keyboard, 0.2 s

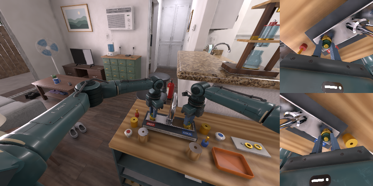R 270 418 387, -1 100 0, 89 1 45, 26. L 80 418 450, 0 100 -1, 45 0 -89, 26. Base. Camera 489, 0 51 86, 100 0 0

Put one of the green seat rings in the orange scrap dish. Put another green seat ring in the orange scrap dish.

R> x26 L> x26
